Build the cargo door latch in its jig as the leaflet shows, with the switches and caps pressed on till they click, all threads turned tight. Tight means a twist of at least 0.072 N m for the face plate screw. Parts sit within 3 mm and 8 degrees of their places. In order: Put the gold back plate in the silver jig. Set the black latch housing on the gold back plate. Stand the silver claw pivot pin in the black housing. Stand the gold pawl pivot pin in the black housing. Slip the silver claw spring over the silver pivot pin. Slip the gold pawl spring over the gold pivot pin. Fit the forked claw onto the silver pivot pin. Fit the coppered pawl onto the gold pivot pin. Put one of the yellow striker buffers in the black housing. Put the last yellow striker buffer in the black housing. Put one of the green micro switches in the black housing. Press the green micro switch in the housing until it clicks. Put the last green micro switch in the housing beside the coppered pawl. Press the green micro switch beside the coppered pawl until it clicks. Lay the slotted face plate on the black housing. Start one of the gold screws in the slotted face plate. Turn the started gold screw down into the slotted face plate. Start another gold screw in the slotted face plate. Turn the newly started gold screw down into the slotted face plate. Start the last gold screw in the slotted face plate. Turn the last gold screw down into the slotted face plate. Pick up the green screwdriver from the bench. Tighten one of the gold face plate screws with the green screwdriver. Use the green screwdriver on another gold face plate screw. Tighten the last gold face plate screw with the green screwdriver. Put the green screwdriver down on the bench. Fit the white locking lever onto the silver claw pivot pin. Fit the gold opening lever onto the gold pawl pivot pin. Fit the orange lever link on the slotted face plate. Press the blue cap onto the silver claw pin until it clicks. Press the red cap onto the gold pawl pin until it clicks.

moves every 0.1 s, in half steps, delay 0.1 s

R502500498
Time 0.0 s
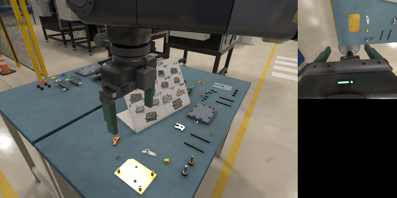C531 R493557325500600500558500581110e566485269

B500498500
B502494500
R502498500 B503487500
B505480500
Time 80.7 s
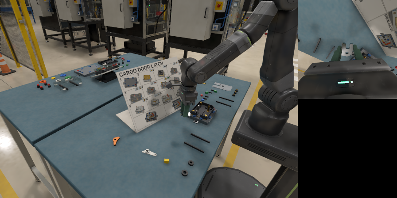C531 R546618415500600500484500599037e607492409

R537496524500418500500
R538498522500418500500
R538498522500420500500
R535498524500420500500
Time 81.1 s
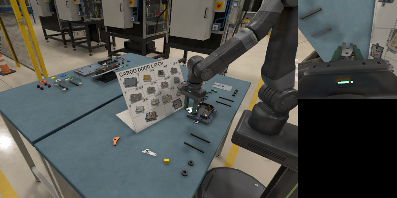C531 R554618420500600500429500571037e613489411

R535498524502420500500
R535498524502418500500
R538496522500418500500
R536496522500420500500
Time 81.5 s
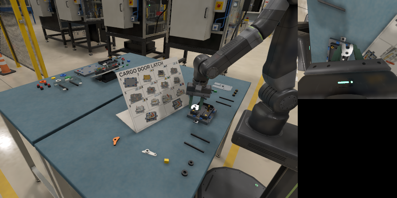C531 R561618426500600500401500517037e618488413

R535498524500420500500
R535500524500418500500
R536498522500420500500
R536498522502422500500
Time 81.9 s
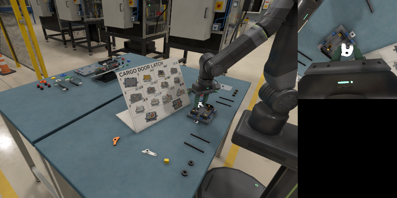C531 R569617431500600500410500456037e623486415

R532498520502428500500
R526500517500438500500
R519508512500456498500
R513514508500472500500
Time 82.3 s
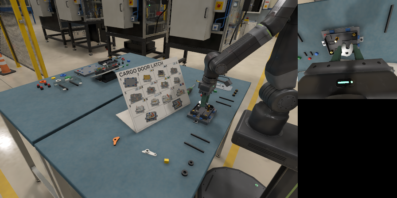C531 R575618435500600500443500418037e628485417

R506510505500486500500
hold
R502500500
hold
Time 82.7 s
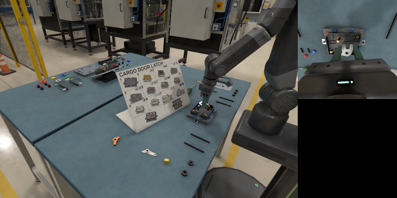C531 R576619436500600500450500413037e626485417

hold
hold
R500500500
hold
hold
R500498500
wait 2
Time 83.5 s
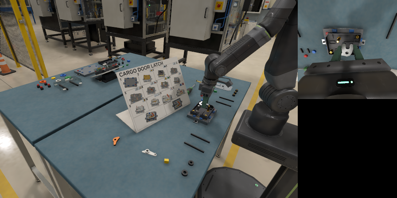C531 R576620436500600500450500413037e626485417

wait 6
R500500500500498500500
R496504502
R493504505
R491504505
R493504505
